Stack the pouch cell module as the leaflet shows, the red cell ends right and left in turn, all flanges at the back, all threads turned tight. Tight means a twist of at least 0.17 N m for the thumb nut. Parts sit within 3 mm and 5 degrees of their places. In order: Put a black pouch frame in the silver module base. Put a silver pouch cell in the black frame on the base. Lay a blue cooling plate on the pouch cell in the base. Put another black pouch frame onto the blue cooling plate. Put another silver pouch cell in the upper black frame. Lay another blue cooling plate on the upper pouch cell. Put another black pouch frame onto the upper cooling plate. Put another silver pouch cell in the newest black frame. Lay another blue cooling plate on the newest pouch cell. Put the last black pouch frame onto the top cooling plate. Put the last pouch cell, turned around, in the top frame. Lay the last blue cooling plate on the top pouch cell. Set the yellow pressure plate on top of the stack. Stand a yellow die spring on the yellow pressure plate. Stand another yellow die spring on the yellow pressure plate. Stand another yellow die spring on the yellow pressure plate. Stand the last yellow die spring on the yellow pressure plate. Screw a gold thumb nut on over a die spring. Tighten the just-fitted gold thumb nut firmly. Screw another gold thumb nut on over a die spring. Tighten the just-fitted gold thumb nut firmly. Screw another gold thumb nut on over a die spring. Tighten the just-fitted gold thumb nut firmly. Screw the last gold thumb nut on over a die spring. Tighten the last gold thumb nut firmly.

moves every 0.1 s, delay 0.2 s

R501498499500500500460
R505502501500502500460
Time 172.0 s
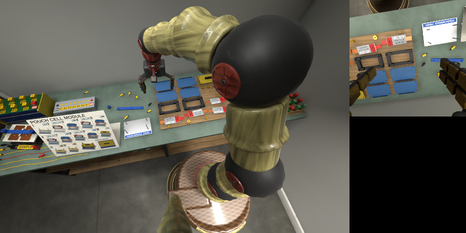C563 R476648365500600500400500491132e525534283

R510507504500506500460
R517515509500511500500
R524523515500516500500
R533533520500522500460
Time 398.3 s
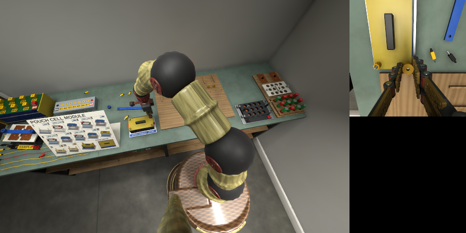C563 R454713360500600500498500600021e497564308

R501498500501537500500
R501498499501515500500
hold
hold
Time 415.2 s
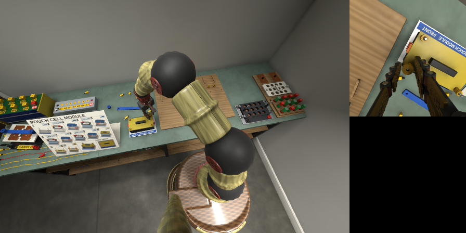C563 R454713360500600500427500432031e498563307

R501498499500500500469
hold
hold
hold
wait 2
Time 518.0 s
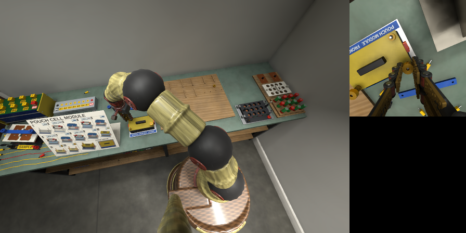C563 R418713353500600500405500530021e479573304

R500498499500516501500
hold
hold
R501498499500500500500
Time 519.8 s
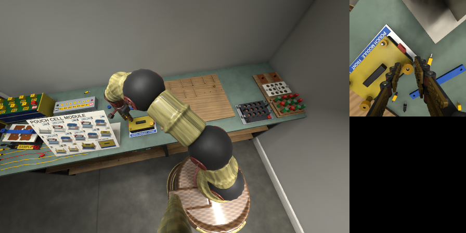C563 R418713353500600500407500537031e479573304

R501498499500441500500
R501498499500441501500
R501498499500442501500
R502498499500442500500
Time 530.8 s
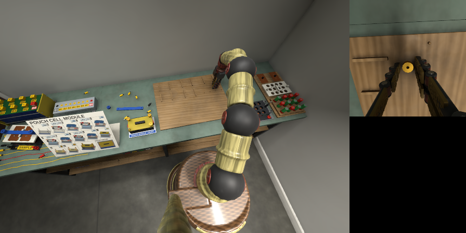C564 R583729439499600501519501402031e564603351

hold
R499498499500500499492
hold
R499498499500500500500
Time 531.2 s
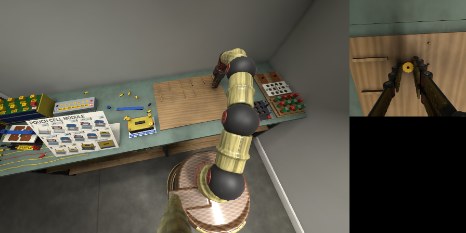C564 R583729439500600500519500402022e564603351

R500498499500500500504
hold
hold
hold
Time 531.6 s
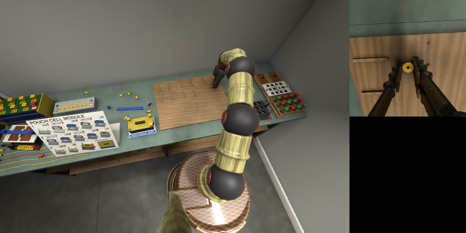C564 R583729439500600500519500402022e564603351

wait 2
R499490498
R498482498
R495471497500498500500
R489467492500496500500
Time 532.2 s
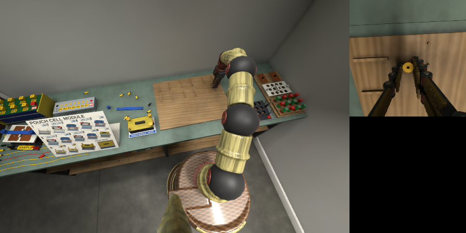C564 R583726439500600501519501402022e564601350

R478468486500492500500
R466474477499488500500
R454478470499485500500
R448476467500483500500
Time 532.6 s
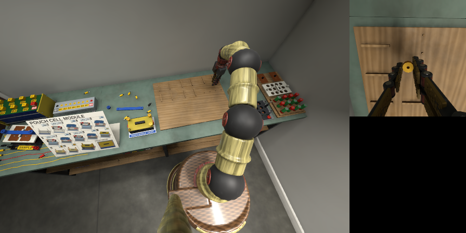C563 R574714433500600501530500405022e559588345

R445476464499481500500
R445476464499480501500
R445479464499480501500
R445481464499481501500
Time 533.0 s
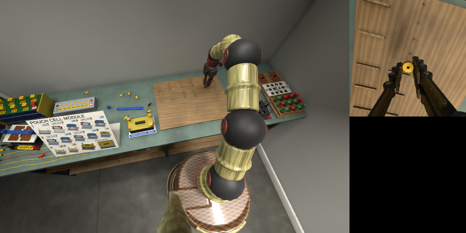C563 R553705420501600501554501416022e548572335

R444485463499481500500
R443488463499480500500
R443493462499479501500
R443496462499479501500
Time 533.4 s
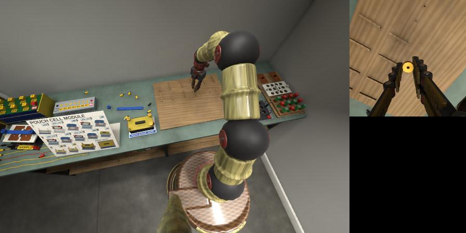C563 R530699405501600501575500434022e536562324

R444498462499480501500
R444498463500480501500
R443498463500479501500
R443498463499479501500
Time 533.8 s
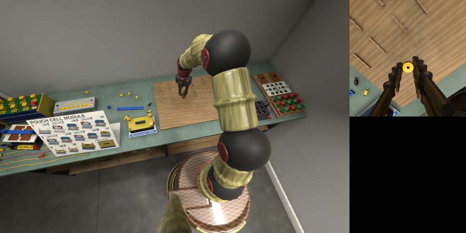C563 R506698390501600501591500459022e526556315

R443499462499480501500
R443499462499480501500
R443499462499480501500
R443498463500479501500
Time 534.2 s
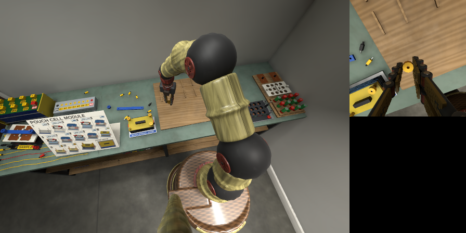C563 R482698374501600501599499488022e515554308

R443498463500479501500
R443498463499480501500
R443498463499480501500
R443498463499480501500
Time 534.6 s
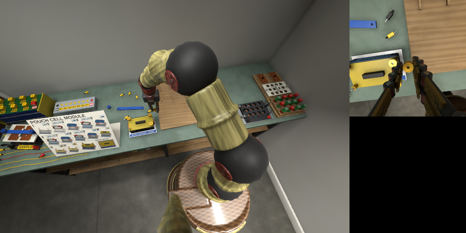C563 R459698359501600501599499517022e504554301

R443499462500480501500
R444499463500480501500
R449499467499482501500
R458502472499485501500
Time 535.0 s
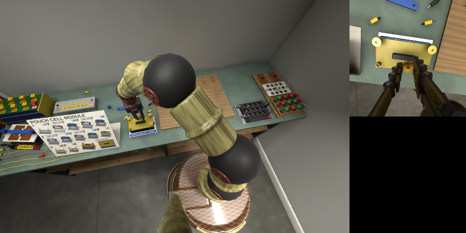C563 R435698344501600501589499545022e493556294

R471508481499489501500
R482515488500493501500
R492517495
R498515498500499501500
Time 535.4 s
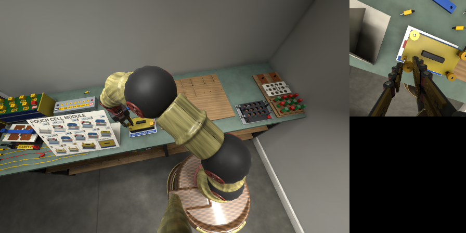C563 R422702336501600500581499559022e485561292

R500507500
hold
hold
hold
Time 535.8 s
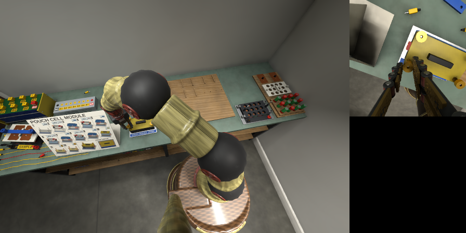C563 R421706335500600500580500560022e483563293

hold
hold
R502498499
R504499500
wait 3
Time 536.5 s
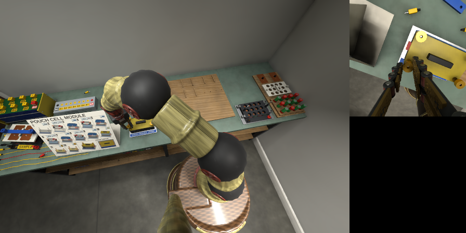C563 R422707336500600500580500560022e484563293

hold
R501500498
R501502498
R501503498
R501503499
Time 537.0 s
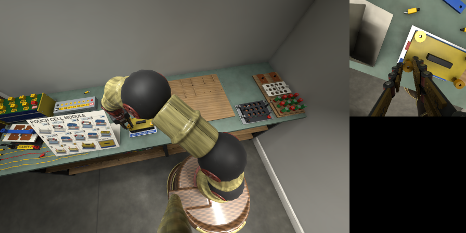C563 R422707335500600500580500560022e483564293

R501502499
R502502499
R501502499
R501502499
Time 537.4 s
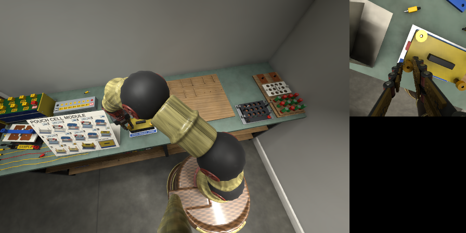C563 R422709335500600500580500560022e483565294

hold
hold
R502500499
R502500499500504500500
R502501499500524500500
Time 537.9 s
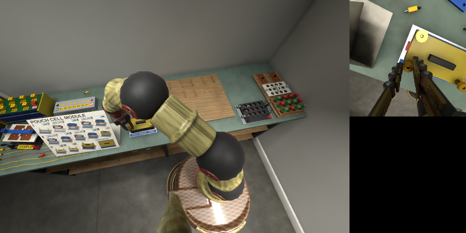C563 R421710335500600500580500560022e482565294

R502501500500545500500
R502501500500556500500
R502501500500559500500
R502501499500560500500
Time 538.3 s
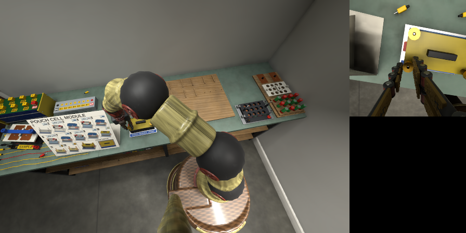C563 R421710336500600500598500521022e482565295

R502501499500560500500
R502501499500559500500
R502501499500559500500
R502501499500560500500
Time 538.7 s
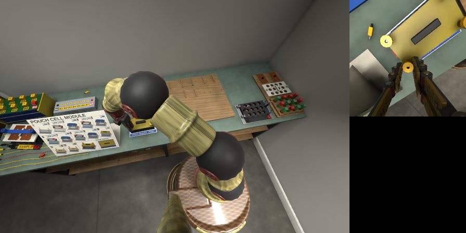C563 R421710336500600500580500441022e482565294

R502501499500560500500
R502501499500559500500
R502501499500559500500
R502501499500560500500
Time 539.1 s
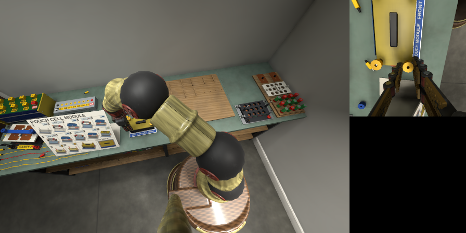C563 R421710336500600500508500400022e482565295

R502501498500560500500
R502501498500559500500
R502501498500559500500
R502501498500560500500
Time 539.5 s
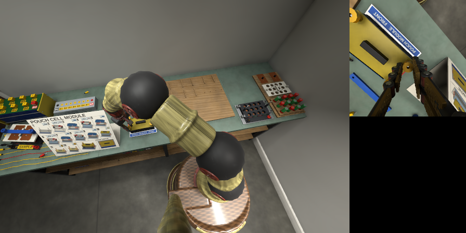C563 R421710336500600500431500428022e482565294

R502501498500560500500
R501501498500559500500
R501501498500559500500
R501501498500560500500
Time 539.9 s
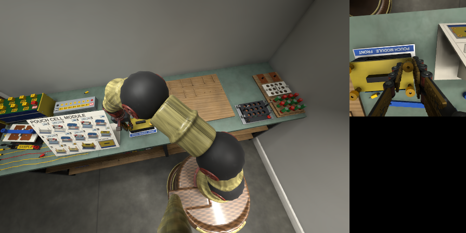C563 R422710336500600500400500505022e482565294

R501501499500560500500
R501501499500559500500
R501501499500555500510
R501501499500536500509
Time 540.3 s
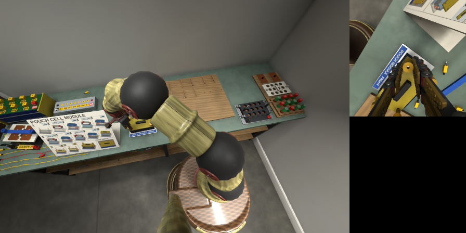C563 R421710335500600500438500578022e482565294

R501501499500515500500
hold
hold
hold
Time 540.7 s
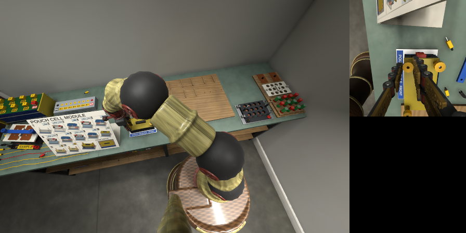C563 R421711335500600500476500597028e482566295

R502497498500496501500
R502498499500476501500
R501498499500454500500
R501499500501443500500
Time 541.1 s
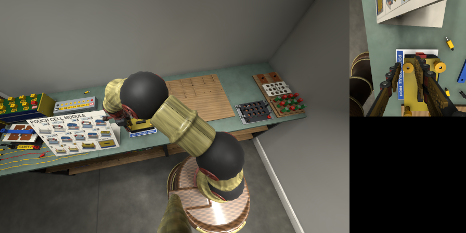C563 R422711335500600500470500595031e482565294

R500499499501440500500
R501499499500440500500
R501498499500440500500
R502499500500440500500
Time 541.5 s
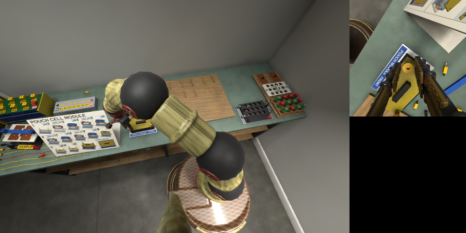C563 R422711335500600500410500543031e482565294

R502499499500440500500
R501499499500440500500
R501499499500440500500
R501499499500440500500
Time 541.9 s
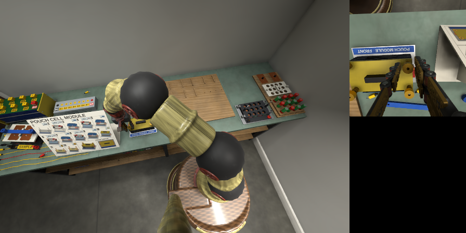C563 R422711335500600500409500460031e482566294

R501499500500441500500
R501499499501441500500
R501499499501440500500
R501499499500440500500
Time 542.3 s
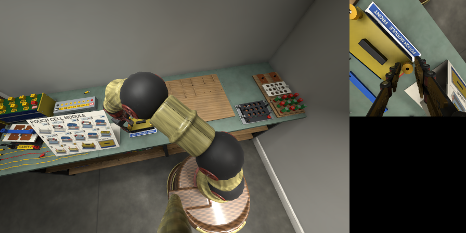C563 R422712335500600500471500404031e482566294

R501499500500440500500
R501499500500440500500
R501499499500440500500
R501499499500440500500
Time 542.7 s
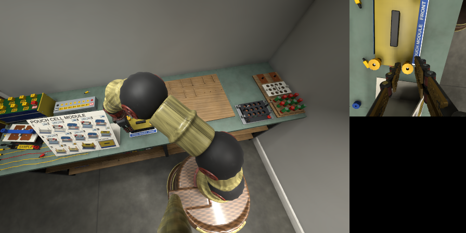C563 R422712335500600500555500416031e481566295

R502499499500440500500
R501499499500440501500
R501499499500440501500
R501498499500440500500
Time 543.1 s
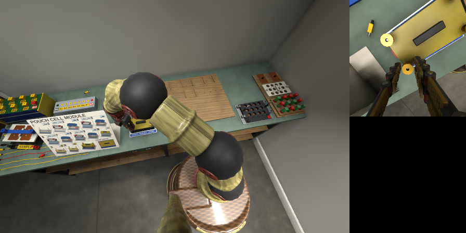C563 R422712335500600500599500488031e481566295

R501498499501444500500
R501498499500464500500
hold
hold
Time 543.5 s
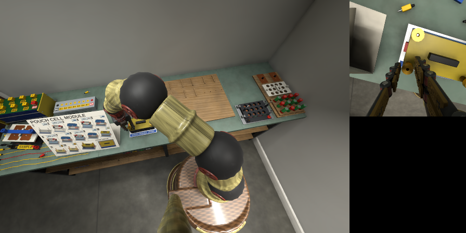C563 R422712335500600500577500564031e481566295

hold
R501498499
R500498499501500500486
hold
hold
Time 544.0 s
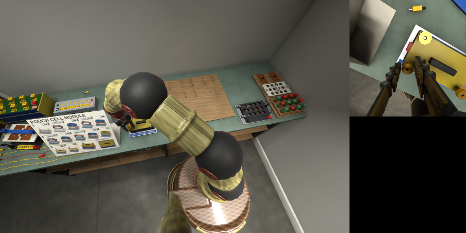C563 R422712335500600500574500567031e481566295

hold
hold
hold
hold
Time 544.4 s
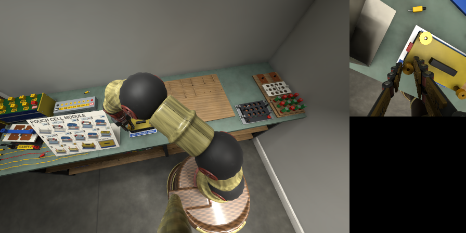C563 R421712335500600501574499567022e481566295

R501497499500500501492
R501497499500504501500
R501497499500524500500
R501498499500546500504
